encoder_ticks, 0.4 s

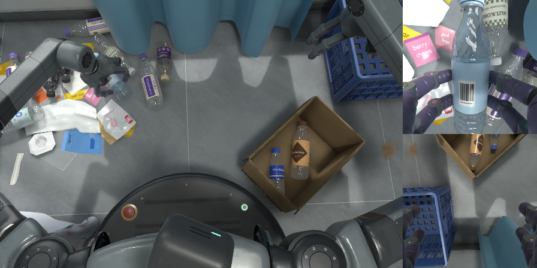R joints 87 76 -78 105 91 -98 -61, 603 -451 416, 0 0 -100, 0 100 0, 151, tips 22 -87 176, 22 87 176, -22 87 176, -22 -87 176. L joints 66 54 -90 77 -93 58 -33, 660 256 111, 12 -17 -98, 57 -80 21, 49, tips 22 34 175, 22 -34 175, -22 -33 175, -22 34 175. Torso joints 10. Camera 147 -39 1291, 25 -1 -97, -4 -100 0
3033,2908,1158,3238,3087,929,1354,151,22,-87,176,22,87,176,-22,87,176,-22,-87,176,2804,2658,1021,2919,991,2704,1675,49,22,34,175,22,-34,175,-22,-33,175,-22,34,175,10

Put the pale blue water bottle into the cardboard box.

3032,2909,1158,3239,3086,930,1354,151,22,-87,176,22,87,176,-22,87,176,-22,-87,176,2859,2656,1007,3053,970,2781,1692,34,22,28,174,22,-23,173,-22,-23,173,-22,24,173,10
